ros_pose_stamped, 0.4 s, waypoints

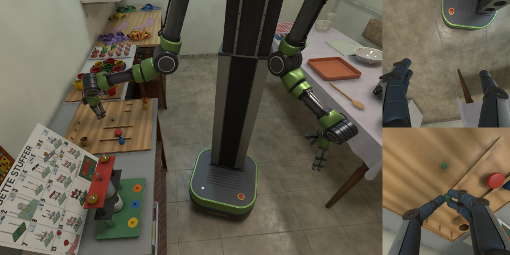R 221 -691 87, 0 0 -100, 43 90 0, 3, tips 0 -11 145, 12 11 146, -12 8 146. L 170 389 24, 0 0 -100, -100 0 0, 126, tips 0 75 145, 12 -74 147, -12 -74 147. Base. Camera 896 3 809, -68 -19 -70, -26 97 -2
right_pose: {position: {x: 0.2208, y: -0.6907, z: 0.0865}, orientation: {x: -0.220, y: -0.975, z: 0.000, w: 0.001}}
right_gripper: {position: 0.0034}
right_thumb: {thumb_x: 0.0000, thumb_y: -0.0108, thumb_z: 0.1449}
right_index: {index_x: 0.0115, index_y: 0.0109, index_z: 0.1464}
right_middle: {middle_x: -0.0115, middle_y: 0.0083, middle_z: 0.1461}
left_pose: {position: {x: 0.1704, y: 0.3894, z: 0.0243}, orientation: {x: -0.708, y: 0.706, z: -0.001, w: 0.000}}
left_gripper: {position: 0.1261}
left_thumb: {thumb_x: 0.0000, thumb_y: 0.0752, thumb_z: 0.1454}
left_index: {index_x: 0.0115, index_y: -0.0741, index_z: 0.1465}
left_middle: {middle_x: -0.0115, middle_y: -0.0741, middle_z: 0.1465}
base: {forward: 0.0000, left: 0.0000, turn_left: 0.000}

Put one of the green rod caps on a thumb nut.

right_pose: {position: {x: 0.3261, y: -0.6008, z: 0.1739}, orientation: {x: -0.092, y: -0.996, z: -0.004, w: -0.002}}
right_gripper: {position: 0.0000}
right_thumb: {thumb_x: 0.0000, thumb_y: -0.0033, thumb_z: 0.1420}
right_index: {index_x: 0.0115, index_y: 0.0032, index_z: 0.1435}
right_middle: {middle_x: -0.0115, middle_y: 0.0033, middle_z: 0.1444}
left_pose: {position: {x: 0.1705, y: 0.3895, z: 0.0242}, orientation: {x: -0.708, y: 0.706, z: -0.001, w: 0.000}}
base: {forward: -0.0001, left: 0.0001, turn_left: 0.000}
